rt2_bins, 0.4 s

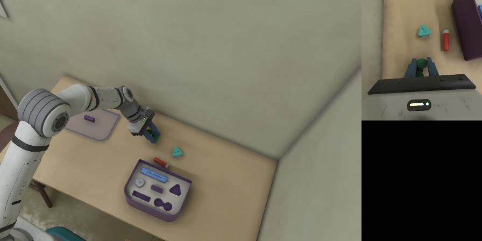R 657 -174 33, 4 -61 -79, -100 -7 0, 28. Base. Camera 138 -457 1140, 49 18 -85, 47 -88 9

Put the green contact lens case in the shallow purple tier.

0 111 113 180 128 128 142 255 128 128 128
